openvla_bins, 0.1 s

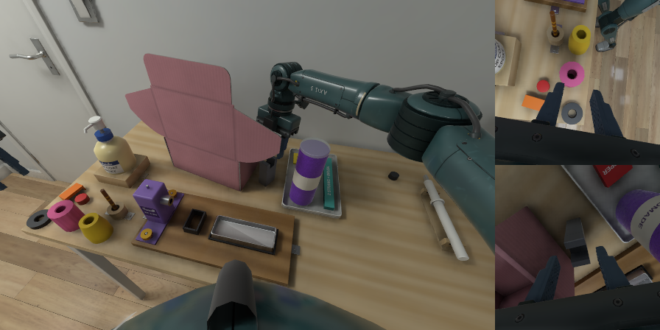R 73 -45 628, -9 79 61, 73 47 -49, 50. L -533 29 477, 46 74 50, -32 66 -68, 37. Base. Head -3 44. Camera 535, 0 -72 -70

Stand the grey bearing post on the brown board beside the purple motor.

126 135 134 128 127 127 117 128 128 128 128 128 128 85 128 128 128 128 128
